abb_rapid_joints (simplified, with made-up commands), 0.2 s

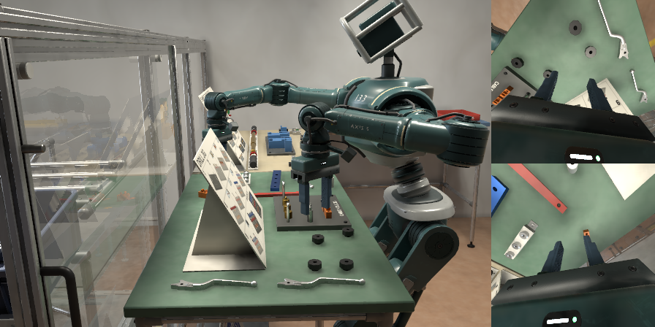R joints 97 20 -96 68 -82 89 -99, 562 -104 121, 0 1 -100, 54 84 1, 40. L joints 84 97 -74 128 96 -97 -21, 297 403 133, 0 0 -100, 79 61 0, 56. Torso joints 370. Base. Camera 427 1428 493, 3 -97 -24, -100 -2 -4
T_ROB_R: MoveAbsJ [97.3,19.7,-96.1,68.3,-82.1,88.8,-99.2], v10, fine, tool0;
T_ROB_R: g_MoveTo 39.6;
T_ROB_L: MoveAbsJ [83.6,96.9,-74.1,127.5,96.4,-97.2,-20.9], v10, fine, tool0;
T_ROB_L: g_MoveTo 56.4;
Set_torso [369.7];
Set_base [0.0,0.0,0.0];

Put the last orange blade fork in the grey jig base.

T_ROB_R: MoveAbsJ [96.0,15.7,-96.2,59.3,-82.5,88.7,-104.1], v200, fine, tool0;
T_ROB_L: MoveAbsJ [83.6,96.8,-74.1,127.4,96.3,-97.2,-21.0], v10, fine, tool0;
Set_base [0.1,0.0,0.0];
